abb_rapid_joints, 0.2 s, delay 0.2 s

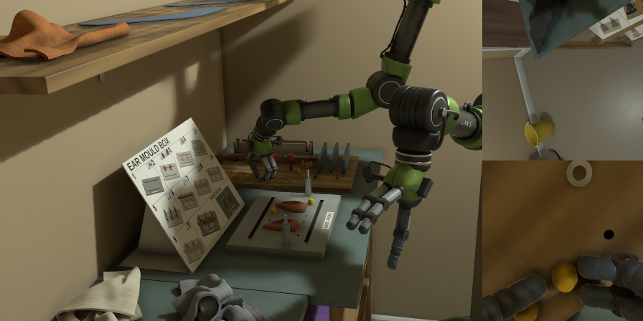R joints 17 13 74 -36 -67 -114, 542 -419 21, 0 0 -100, -28 96 0, 22, tips 0 -20 129, 12 19 131, -12 19 131. L joints 25 29 82 0 -105 0, 683 497 234, 66 30 -69, -63 -29 -72, 126, tips 0 75 145, 12 -74 147, -12 -74 147. Torso joints 718. Base. Camera 1176 1286 690, -30 -90 -31, -94 33 -5
T_ROB_R: MoveAbsJ [16.7,12.5,74.3,-35.7,-66.8,-114.1], vmax, fine, tool0;
T_ROB_R: g_MoveTo 22.1;
T_ROB_R: Set_thumb [0.0,-20.3,129.3];
T_ROB_R: Set_index [11.5,19.2,131.0];
T_ROB_R: Set_middle [-11.5,18.6,130.9];
T_ROB_L: MoveAbsJ [24.7,29.0,82.4,0.0,-105.0,0.2], vmax, fine, tool0;
T_ROB_L: g_MoveTo 126.1;
T_ROB_L: Set_thumb [0.0,75.2,145.4];
T_ROB_L: Set_index [11.5,-74.1,146.5];
T_ROB_L: Set_middle [-11.5,-74.1,146.5];
Set_torso [718.3];
Set_base [0.0,0.0,0.0];

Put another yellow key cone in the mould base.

T_ROB_R: MoveAbsJ [16.7,12.7,73.2,-36.0,-66.0,-113.4], vmax, fine, tool0;
T_ROB_R: g_MoveTo 20.0;
T_ROB_R: Set_thumb [0.0,-17.7,129.8];
T_ROB_R: Set_index [11.5,16.2,131.0];
T_ROB_R: Set_middle [-11.5,16.2,130.9];
